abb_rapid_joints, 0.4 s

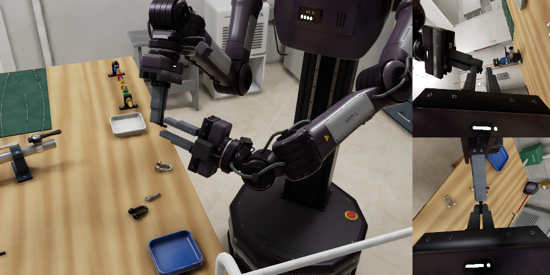R joints 33 -6 5 106 2 -107 80, 615 -209 165, 51 12 -85, 85 6 52, 5. L joints 64 -4 -49 28 -56 47 84, 622 -179 151, -2 -99 14, 39 -14 -91, 18. Torso joints 652. Camera 1267 219 665, -73 -36 -58, -44 90 1
T_ROB_R: MoveAbsJ [32.9,-6.2,4.7,105.6,2.2,-107.3,80.0], vmax, fine, tool0;
T_ROB_R: g_MoveTo 4.9;
T_ROB_L: MoveAbsJ [63.9,-3.7,-48.8,28.4,-56.3,47.0,83.6], vmax, fine, tool0;
T_ROB_L: g_MoveTo 17.9;
Set_torso [652.0];

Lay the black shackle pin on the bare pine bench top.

T_ROB_R: MoveAbsJ [34.7,-5.9,8.6,103.4,3.2,-108.1,78.6], vmax, fine, tool0;
T_ROB_R: g_MoveTo 0.0;
T_ROB_L: MoveAbsJ [64.0,-3.7,-48.9,28.2,-56.3,47.2,83.7], vmax, fine, tool0;
